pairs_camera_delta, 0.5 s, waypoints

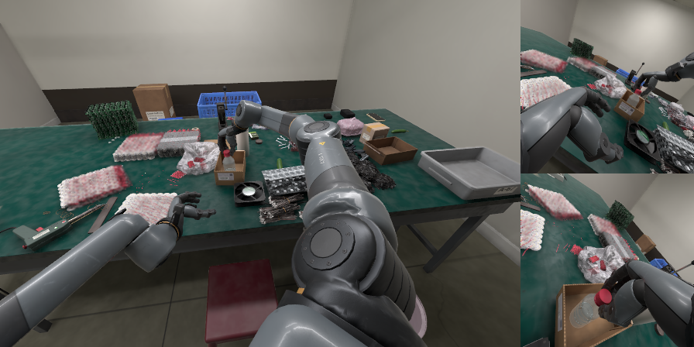R -135 -92 872, -1 80 60, -77 -39 51, 18, tips 15 30 123, 26 70 125, 6 59 123, -14 43 57. L -175 96 632, 62 0 79, 71 42 -56, 66, tips 17 -6 123, 27 -88 125, 6 -88 125, -16 -88 121. Camera 1337, 0 -80 -60

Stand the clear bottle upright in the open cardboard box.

R: position x=+0 y=+1 z=+1 rotation rx=-0.1 ry=+0.0 rz=-0.1 grip=+27 thumb thumb_x=+1 thumb_y=-13 thumb_z=+0 index index_x=+1 index_y=+10 index_z=-1 middle middle_x=+0 middle_y=+17 middle_z=+1 ring ring_x=+0 ring_y=-1 ring_z=+5 | L: position x=+0 y=+0 z=+1 grip=+1 thumb thumb_x=+0 thumb_y=+0 thumb_z=+0 index index_x=+0 index_y=+0 index_z=+0 middle middle_x=+0 middle_y=-1 middle_z=+0 ring ring_x=+0 ring_y=-1 ring_z=+0
